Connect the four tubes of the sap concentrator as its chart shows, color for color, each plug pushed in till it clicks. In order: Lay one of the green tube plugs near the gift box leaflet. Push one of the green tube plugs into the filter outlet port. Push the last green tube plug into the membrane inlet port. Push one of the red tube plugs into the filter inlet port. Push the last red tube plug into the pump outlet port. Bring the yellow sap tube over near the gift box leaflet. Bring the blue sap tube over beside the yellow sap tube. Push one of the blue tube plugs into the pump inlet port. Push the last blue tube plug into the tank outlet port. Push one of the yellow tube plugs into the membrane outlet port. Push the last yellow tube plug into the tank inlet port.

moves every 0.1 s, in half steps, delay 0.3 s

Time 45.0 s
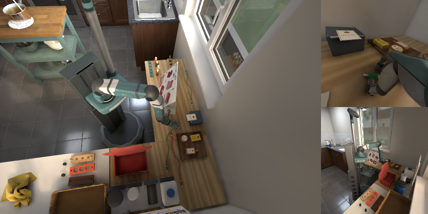C563 R553821364536587535570500428019t517522607i517569607m507543570e493692369

Rt501506499m499501502
Rt501505500
R500486496
R501464489500502500500t500500501i500502500m500500501
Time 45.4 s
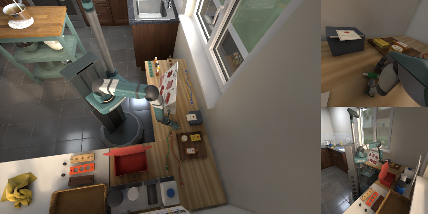C563 R553821364536587535569500428018t517523606i517567608m507543574e493692369

R500446475503508504500t499490501i499510500m501500500
R496436457507514508500m500500499
R491438433515524515500t499493500m500500499
R486448414521534521500
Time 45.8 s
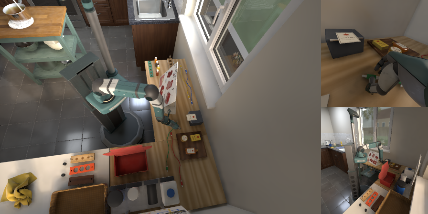C563 R553816363536587535569500427015t517526606i517568608m506544575e491685367

R482456401524538522500
R481458398524540522500
R476462398525542525500
R471468395527544526500
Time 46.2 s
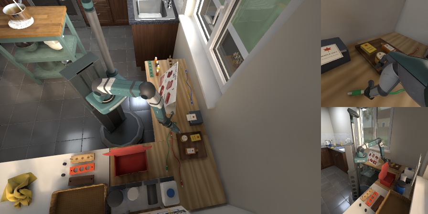C563 R551804347533586538551517416028t516517607i516577608m506544574e484672359

R465476394527546526500
R460484394527548526500
R454494397528550527500
R449500401527550529500
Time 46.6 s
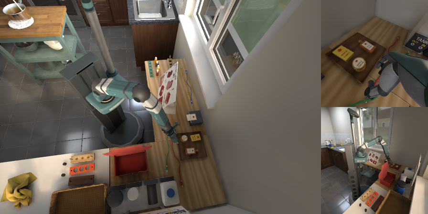C563 R546797326531584544517541410028t516517607i516577608m506544574e478668350

R446508404527552529500
R444512407526552528500
R437518415525550530500
R429524429526550531500
